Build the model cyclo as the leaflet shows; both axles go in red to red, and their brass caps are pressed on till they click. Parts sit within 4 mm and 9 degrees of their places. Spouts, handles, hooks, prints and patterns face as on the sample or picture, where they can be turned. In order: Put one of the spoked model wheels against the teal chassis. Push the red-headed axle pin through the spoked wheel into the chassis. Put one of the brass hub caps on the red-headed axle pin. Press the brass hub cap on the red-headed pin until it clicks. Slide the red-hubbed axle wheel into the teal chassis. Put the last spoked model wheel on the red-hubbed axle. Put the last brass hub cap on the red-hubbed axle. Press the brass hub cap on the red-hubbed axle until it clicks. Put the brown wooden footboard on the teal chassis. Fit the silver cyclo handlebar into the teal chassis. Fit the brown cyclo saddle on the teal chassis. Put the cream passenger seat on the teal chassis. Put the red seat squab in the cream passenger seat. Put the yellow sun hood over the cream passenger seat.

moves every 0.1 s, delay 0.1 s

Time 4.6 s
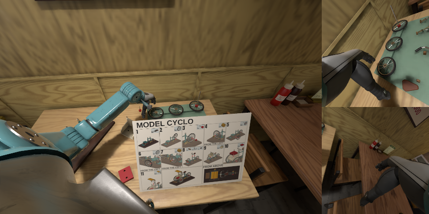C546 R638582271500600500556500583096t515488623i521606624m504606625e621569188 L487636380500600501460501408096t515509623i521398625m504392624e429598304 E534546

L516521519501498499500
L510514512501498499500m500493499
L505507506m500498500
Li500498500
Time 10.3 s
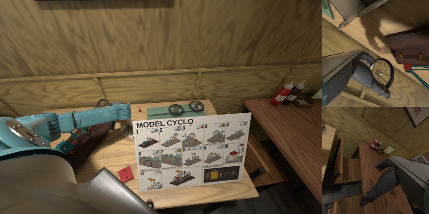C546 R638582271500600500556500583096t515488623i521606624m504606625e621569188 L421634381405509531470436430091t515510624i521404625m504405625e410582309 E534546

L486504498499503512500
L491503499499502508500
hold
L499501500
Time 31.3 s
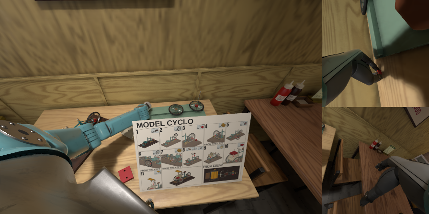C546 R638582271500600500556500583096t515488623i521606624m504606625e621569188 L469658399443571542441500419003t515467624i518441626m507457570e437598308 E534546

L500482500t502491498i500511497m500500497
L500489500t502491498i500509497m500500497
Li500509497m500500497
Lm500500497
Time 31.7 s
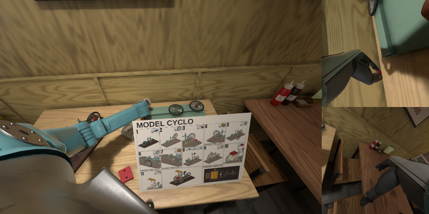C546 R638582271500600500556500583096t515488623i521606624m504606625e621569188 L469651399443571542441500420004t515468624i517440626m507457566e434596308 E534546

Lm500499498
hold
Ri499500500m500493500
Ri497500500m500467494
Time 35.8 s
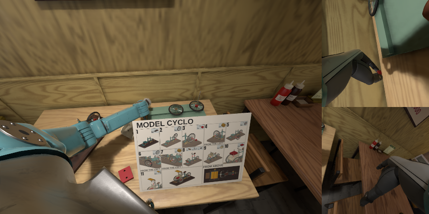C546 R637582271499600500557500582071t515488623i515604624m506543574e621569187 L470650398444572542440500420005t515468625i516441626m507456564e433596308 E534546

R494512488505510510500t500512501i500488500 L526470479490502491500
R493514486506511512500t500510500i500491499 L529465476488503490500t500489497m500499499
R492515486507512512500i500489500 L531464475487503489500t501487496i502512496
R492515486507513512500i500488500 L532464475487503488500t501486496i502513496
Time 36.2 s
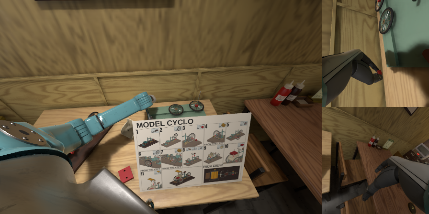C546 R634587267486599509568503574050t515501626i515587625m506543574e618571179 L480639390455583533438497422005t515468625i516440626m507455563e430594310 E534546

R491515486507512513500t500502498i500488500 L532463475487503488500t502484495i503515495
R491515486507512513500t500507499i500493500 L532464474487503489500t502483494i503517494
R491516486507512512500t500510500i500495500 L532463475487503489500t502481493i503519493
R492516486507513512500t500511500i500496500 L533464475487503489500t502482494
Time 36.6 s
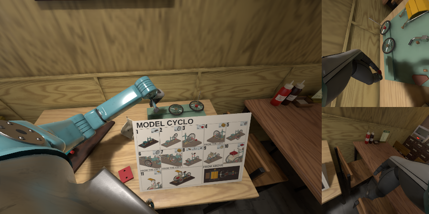C546 R630593261471593523579509561037t515506624i515574625m506543574e612576169 L494624378471594519433494426004t515467624i516440626m507455563e433592313 E534546

R492515485506513512500t500511500 L532465475488503489500
R491515485506512512500t500511500 L530467476488502489500
R491516486507512512500t500506499i500491498m500500499 L527469478489502490500t501487496i502514495
R491516486507512512500t500500499i499500500m500501500 L521476483491502492500t501492498i502509498
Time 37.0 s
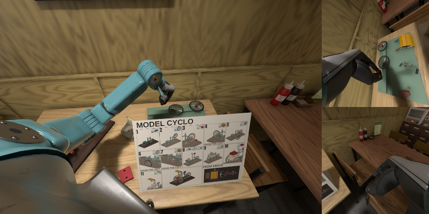C546 R626599256461584538587519546023t515519625i516570625m506543574e602584162 L508609367487599502429492430004t515467624i516440626m507455563e441591317 E534546

R491516485507512512500t500500499i499500500 L514485489494502495500i502509497
R490516486506512513500t501511498i501492498m500500499 L507493495
R490516486506512513500t500501501i500501501m500500501 L502498499499500499500i501510497
R491516486507513512500t500501501i500499500
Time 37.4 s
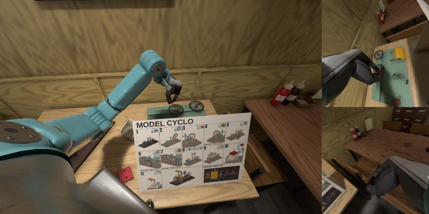C546 R622606250455571554589531533018t515523623i515567625m506544574e588592157 L515602361495600493426492433005t515468625i516440626m507455563e446590319 E534546

R491516485507513512500i499506501m500500501
R490515486506512511500
R491514488505510510500
R494511491504508508500
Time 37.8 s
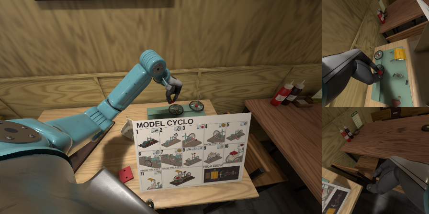C546 R618612245455557569587544520017t515524624i515569625m506544574e573598153 L515602361495600493427492433005t515468625i516440626m507455563e446590319 E534546

R496507494503505506500
R498503497
R499501499
hold
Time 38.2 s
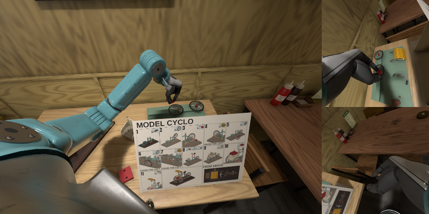C546 R616615242457550575585551515018t515524624i515569625m506544574e566599152 L515602361495600493427492433005t515468625i516440626m507455563e446590319 E534546

R500500500500501500500
hold
R500500500500500500500
hold
B497504503
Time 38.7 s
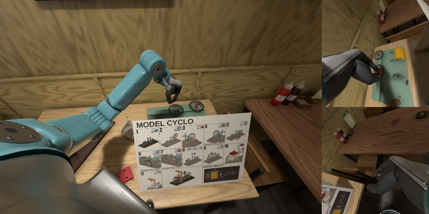C546 R616615242457550575585551515018t515524624i515569625m506544574e565599152 L515602361495600493427492433005t515468625i516440626m507455563e446590319 E534546

B492512507
B487521513
B482529518
B478537522
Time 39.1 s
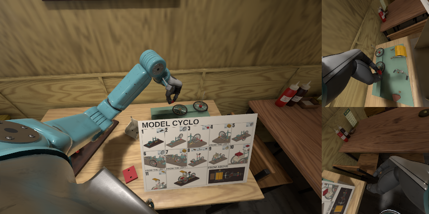C546 R616615242457550575585551515018t515524624i515569625m506544574e565599153 L515602361495600493427492432005t515468625i516440626m507455563e446590319 E534546

B474543525
B470548528
B467552531
B465554533
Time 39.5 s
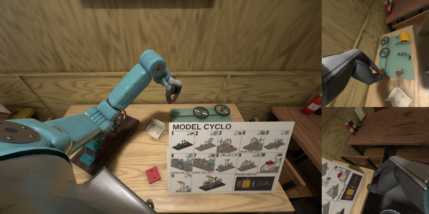C546 R616615242457550575585551515018t515524624i515569625m506544574e565599152 L515602361495600493427492432005t515468625i516440626m507455563e446590319 E534546

B464556534
B464556534
B465555533
B467553532
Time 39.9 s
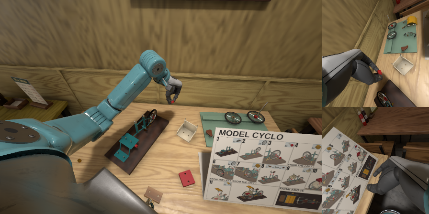C546 R616615242457550575585551515018t515524624i515569625m506544574e565599152 L515602361495600493427492433005t515468625i516440626m507455563e446590319 E534546

B469550530
B472545527
B476538523
B480531519
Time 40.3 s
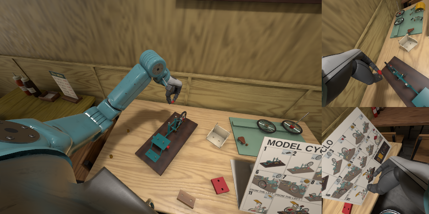C546 R616615242457550575585551515018t515524624i515569625m506544574e566599152 L515602361496600493427492433005t515468625i516440626m507455563e447590318 E534546

B485524515
B491516510
B496508505
hold
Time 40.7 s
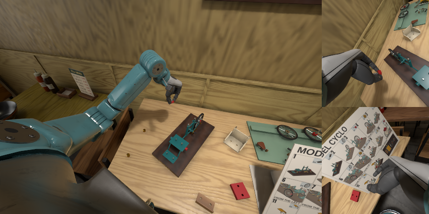C546 R616614242457550575585551515018t515524624i515569625m506544574e566599152 L515602361496600493427492433005t515468625i516440626m507455563e447590319 E534546

hold
hold
hold
hold
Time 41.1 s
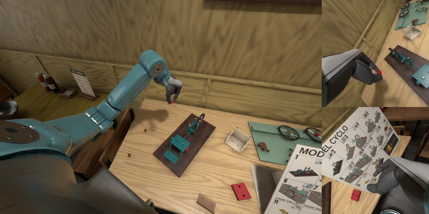C546 R616615242457550575585551515018t515524624i515569625m506544574e565599152 L515602361495600493427492433005t515468625i516440626m507455563e446590319 E534546

R500504500e500502499 L500504500e499503501
R500511500e501508498 L500511500e498509503
R500519500e501515498 L500520500t502490497i501509497e497517504
R500525500e500518499 L501525501e497522504
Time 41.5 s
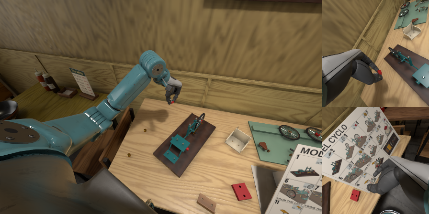C546 R616615242457550575585551515018t515524624i515569625m506544574e565599152 L515602361495600493427492432005t515468625i516440626m507455563e445590319 E534546

R500527500e499519499 L501527500e496523503
R500525500e500518499 L500525500e496522504
R500522500e501518499 L499522500e496521505
R500516500e502517498 L500515500e498518508
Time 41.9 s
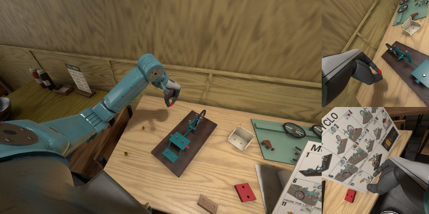C546 R614617239457550575585551515018t515524624i515569625m506544574e563597148 L513604358495600493427492433005t516467624i515440626m507455563e442590317 E534546

Re503510498 Le498510507
hold
hold
hold
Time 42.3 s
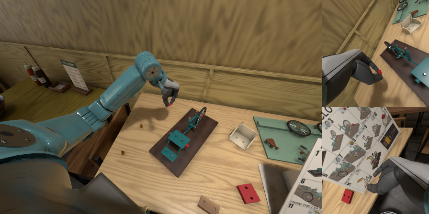C546 R613614237457550575585551515018t515524624i515569625m506544574e562595145 L512601356495600493427492433005t516467624i515440626m507455563e440588318 E534546

hold
R498499504499498498500 L505498496498501498500
R495497507498495496500 L511495491495501496500
R491495511496492493500 L519491485492502493500
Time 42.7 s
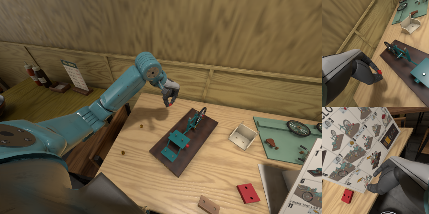C546 R612614237457551574585550516018t515524624i515569625m506544574e563595146 L512601356496600492426492433005t516467624i515440626m507455563e440588318 E534546

R488493515495489490500 L526489480490503491500
R487492517494487489500 L530489476489503490500
R487492518494486488500 L532490475488503489500
R488493517495486488500 L533491475487503488500
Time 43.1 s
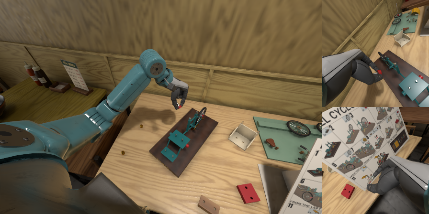C546 R608612243454561564588540526018t515524624i515569625m506544574e569594147 L523597347508597479423492437005t516467624i515440626m507455563e447590317 E534546

R488492517495486489500 L534493475487503488500
R489492516495486489500 L534495474487503489500t500491497
R489493516495486488500 L533497474487503489500
R489493515495486488500 L533499474488503488500
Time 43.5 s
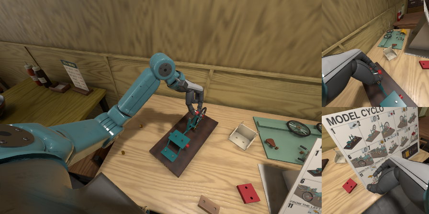C546 R603609249454574549587527541018t515524624i515569625m506544574e581592150 L538593336522589460419494442005t515467624i515440626m507455563e457593314 E534546

R490493515495486488500 L533500474488503488500
R490493514496486489500 L531502476488503489500
R490494514496486489500 L528503479489503490500e508506490
R490494514496486488500 L520503484492502493500e501502497
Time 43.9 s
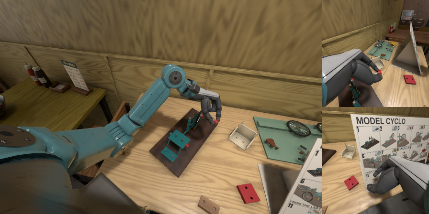C546 R598607255459585534581516557018t515524624i515569625m506544574e592590157 L552593324533576444416498446005t515467624i515440626m507455563e465598308 E534546

R491494514496485488500 L513503490495501495500i502511497e499501499
R492494513496485489500 L506502495t501491498i501510497
R492495512496486489500 L502501498
R492495512496486488500
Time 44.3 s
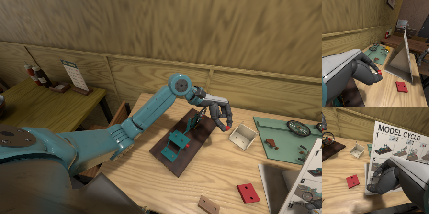C546 R595604260469593520568507573018t515524624i515569625m506544574e602587165 L559593319538568437414500448005t515467624i516440626m507455563e465598306 E534546

R492495512496486488500
R492495511496486488500
R491495510496486489500
R491495510497486489500
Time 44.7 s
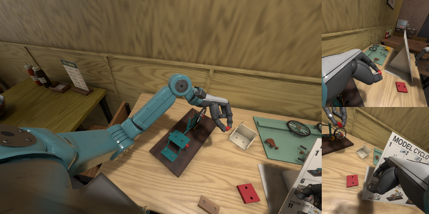C546 R592603265484598510553501585018t515524624i515569625m506544574e607586176 L559593319538568437414500448005t515467624i515440626m507455563e465598306 E534546

R492496510497486488500
R493496510496486488500
R493496510496486488500
R493497510497486488500
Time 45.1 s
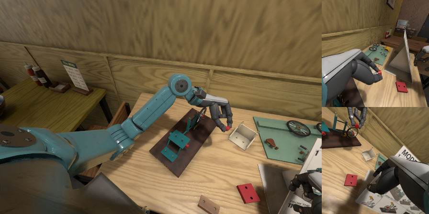C546 R589601269500600502534498594018t515524624i515569625m506544574e610586186 L559593319538568437414500448005t515467624i515440626m507455563e465598306 E534546

R493497509497486488500
R493497509497486488500
R493497509496485488500
R493497508496486488500
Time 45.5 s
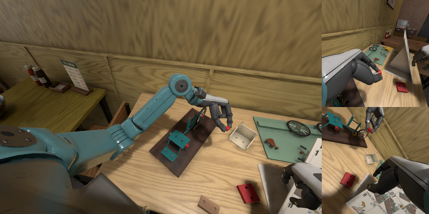C546 R587599273518598499513498599018t515524624i515569625m506544574e611585195 L559593319538568437414500448005t515467624i515440626m507455563e465598306 E534546

R493497508497486488500
R493498508497486488500
R494498508497486488500
R494498507497486488500
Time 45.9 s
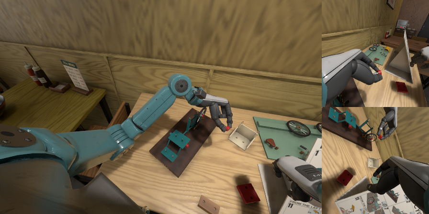C546 R585598276536593500492503600018t515524624i515569625m506544574e612583202 L559593319538568437414500448005t515467624i515440626m507455563e465598306 E534546

R494499507497486488500
R494499507497486487500
R494499507497486487500
R494499507497486488500
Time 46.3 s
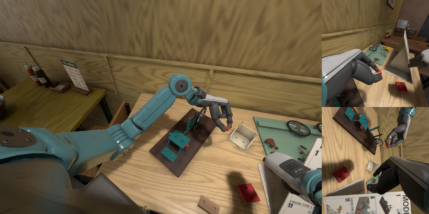C546 R583597280552585505473511596018t515524624i515569625m506544574e612581209 L559593319538568437414500448005t515467624i515440626m507455563e465598306 E534546

R494499507497487488500
R494499507497487488500
R495499507496486488500
R495499506496486487500
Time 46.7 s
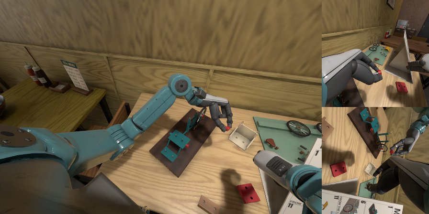C546 R581596283565575513458521588018t515524624i515569625m506544574e612579214 L559593319538568437414500448005t515467624i515440626m507455563e465598306 E534546

R495499506497486487500
R494500506497486487500
R494500507497487488500
R495500507497487488500
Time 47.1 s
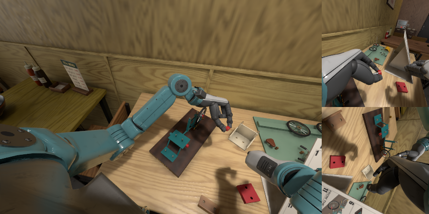C546 R579595286574562524446535576018t515524624i515569625m506544574e612577218 L559593319538568437414500448005t515467624i515440626m507455563e465598306 E534546

R495500506497486487500
R495500506497486487500
R495500506497487487500
R495500507497487487500
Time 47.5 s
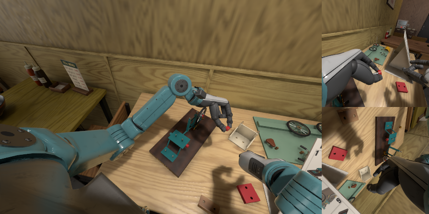C546 R577595289579549537440549563018t515524624i515569625m506544574e612574222 L559593319538568437414500448005t515467624i515440626m507455563e465598306 E534546

R495500507496487487500
R496500506496487487500
R496501506497487488500
R495500507497486488500
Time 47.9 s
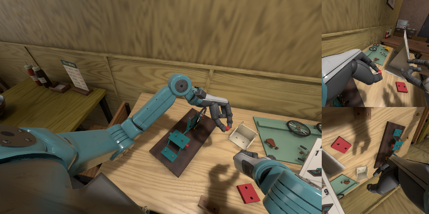C546 R575594293579536550440564548018t515524624i515569625m506544574e612572225 L559593319538568437414500448005t515467624i515440626m507455563e465598306 E534546

R495500507496486487500
R495500507496487487500
R495501507497487487500
R495501507497487487500
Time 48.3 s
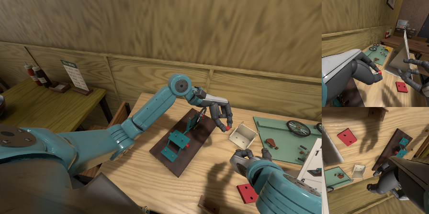C546 R573594296573524564446577533018t515524624i515569625m506544574e612569228 L559593319538568437414500448005t515467624i515440626m507455563e465598306 E534546

R496501506497488487500
R497500504498492492500
hold
hold
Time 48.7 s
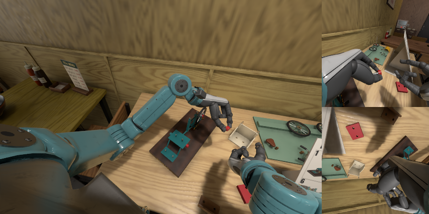C546 R571594299565515575455587522018t515524624i515569625m506544574e612566230 L559593319538568437414500448005t515467624i515440626m507455563e465598306 E534546

hold
hold
R498500503499495495500
R496500506497490489500
R495500508496487486500
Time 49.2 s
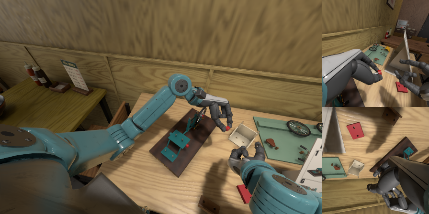C546 R570594300563514576457588520018t515524624i515569625m506544574e612565231 L559593319538568437414500448005t515467624i515440626m507455563e465598306 E534546

R495501509496487486500
R495501508496487487500
R495500508497487487500
R494500508497487486500
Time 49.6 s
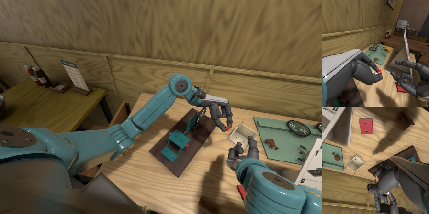C546 R568594303550507587473596508018t515524624i515569625m506544574e612561234 L559593319538568437414500448005t515467624i515440626m507455563e465598306 E534546

R494500509496488486500
R494500509496488487500e498486509
R495501508497489488500e498487508
R496500506498492491500
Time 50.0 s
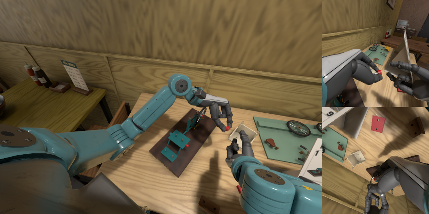C546 R564594307534503594492600499018t515524624i515569625m506544574e611557237 L559593319538568437414500448005t515467624i515440626m507455563e465598306 E534546

R498500504498495494500 L500500500
hold
hold
hold
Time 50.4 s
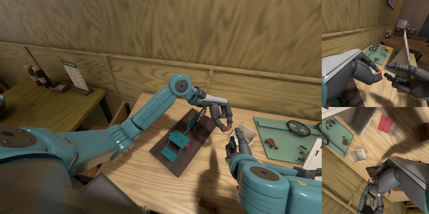C546 R563594309526503597502600497018t515524624i515569625m506544574e610554239 L559593319538568437414500448005t515467624i515440626m507455563e465598306 E534546

R496500506500499500500
R493501512499498500500
R491501514
R493501513
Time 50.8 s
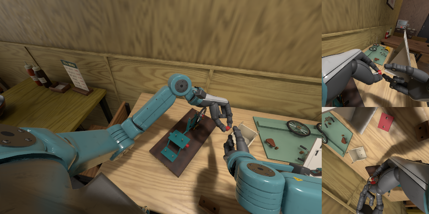C546 R561594312525503597502600496018t515524624i515569625m506544574e609554241 L559593319538568437414500448005t515467624i515440626m507455563e465598306 E534546

R495501507
hold
R500500500
Rt500503500i500498500
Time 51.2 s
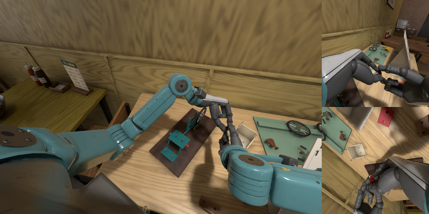C546 R559594315524504597502600496018t515524624i515569625m506544574e607554244 L559593319538568437414500448005t515467624i515440626m507455563e465598306 E534546

Rt500505500i500495500
Rt500505500
Rt500505500i500495500
Rt499504500i500495500
Rt499504500i500495500
